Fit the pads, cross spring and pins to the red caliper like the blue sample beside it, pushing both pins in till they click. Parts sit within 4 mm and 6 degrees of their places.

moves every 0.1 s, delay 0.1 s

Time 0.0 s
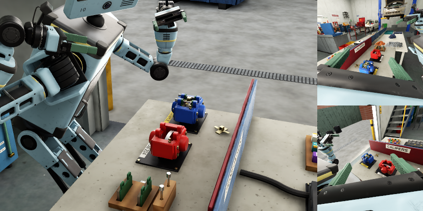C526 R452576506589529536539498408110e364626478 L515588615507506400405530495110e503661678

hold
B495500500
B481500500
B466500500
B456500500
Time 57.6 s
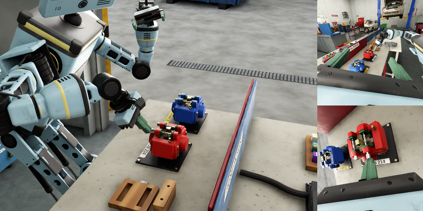C526 R495647501555581519467542415000e394610460 L492588619507506400405530495110e481661681

R510499495
hold
hold
R503498498
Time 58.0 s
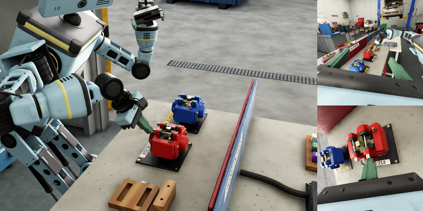C526 R495647501554582520467542415000e396609460 L491587619507506400405531495110e481661681

R495494501499501497540
R485481506499501498540
R476466508499501499540
R477461508500500500540
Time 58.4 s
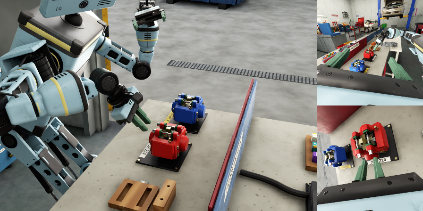C526 R492643502556581519468542415019e393610460 L493588619507506400405530495110e481661681

R483466506500500500540
R490476504500500500532
R494485502
R497493501
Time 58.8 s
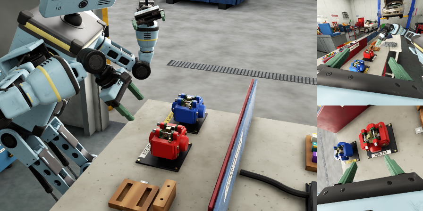C526 R484628505557580518468542415080e389609461 L492588619507506400405530495110e481661681

hold
hold
hold
R500500500
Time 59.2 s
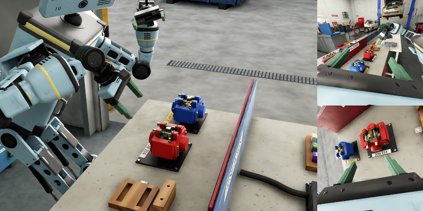C526 R483627505557580518468542415080e389609461 L492588619507506400405530495110e481661681

hold
hold
hold
hold
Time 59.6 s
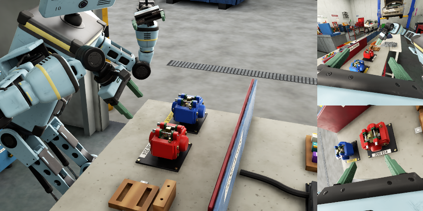C526 R483627505557580518468542415080e389609461 L492588619507506400405530495110e481661681

done
